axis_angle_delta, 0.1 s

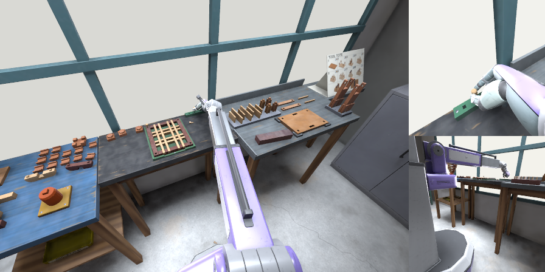R 899 -181 872, 54 54 -64, 71 -71 0, 0, tips 15 41 122, 16 67 123, 7 33 74, -8 30 68, -17 31 62. Base. Camera 32 137 1487, 67 -30 -68, -41 -91 0

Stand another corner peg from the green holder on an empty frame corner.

position: 0.1 0.2 -0.5; rotation: 0.10 -1.00 0.02 0.6; gripper: 0.1; thumb: 0.0 0.5 -0.2; index: 0.0 -0.4 -0.1; middle: 0.0 0.0 0.2; ring: 0.0 0.0 -0.2; little: 0.1 0.0 0.1
